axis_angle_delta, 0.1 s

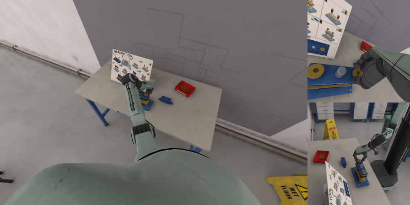R 617 403 959, 0 0 -100, 91 -41 0, 23, tips 18 35 148, 31 76 149, 7 77 149, -14 52 68. Base. Camera 94 37 1713, 51 29 -81, 49 -87 0

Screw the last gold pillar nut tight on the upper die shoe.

position: 0.0 -0.1 0.1; rotation: -0.02 0.10 0.99 0.6; gripper: 2.3; thumb: 0.0 -0.1 0.0; index: 0.0 0.1 0.0; middle: 0.0 0.1 0.0; ring: 0.0 -0.1 0.0
base: 0.0 0.0 0.0
